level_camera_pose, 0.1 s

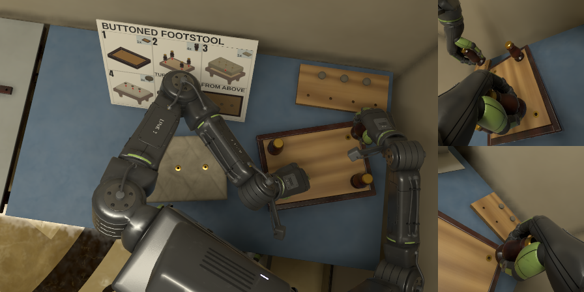R 387 1089 240, 1 100 -1, -11 1 99, 28, tips 16 26 124, 21 67 125, 4 71 125, -12 65 122, -27 66 110. L 188 1087 82, 1 100 0, -94 1 -34, 26, tips 15 -27 124, 21 -66 125, 4 -69 125, -12 -62 122, -27 -64 109. Base. Camera 1236, 0 98 18, 100 0 0
R597772310501600499489501599028t500500500i500500500m500500500r500500500l500500500 L547772270501600500406501466026t500500500i500500500m500500500r500500500l500500500 B500500500

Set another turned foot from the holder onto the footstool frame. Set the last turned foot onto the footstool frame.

R597772310500600499489502599013t501518495i499489497m501491497l500501500 L547772270500600500406500467011t503481494i498512496m501509497r500499500
